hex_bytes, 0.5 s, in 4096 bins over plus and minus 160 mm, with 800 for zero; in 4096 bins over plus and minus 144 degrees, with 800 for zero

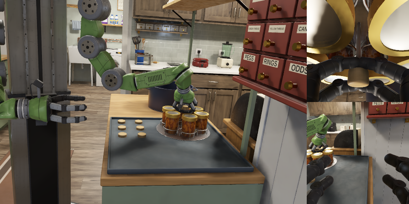R -211 251 782, 96 1 28, 28 0 -96, 81, tips 18 -48 147, 18 48 146, -18 48 146, -18 -49 146. L 187 373 1234, 21 81 54, -93 0 36, 0, tips 19 6 129, 18 -4 129, -18 -5 129, -18 7 129. Base. Camera 485, 2 27 96, 100 -7 0

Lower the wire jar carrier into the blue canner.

7FC80480C8008008005B380080080080080080080080080080080080076B804760800800800FFF8037C57E380082C7DF80083E7D88007C07D9800800800
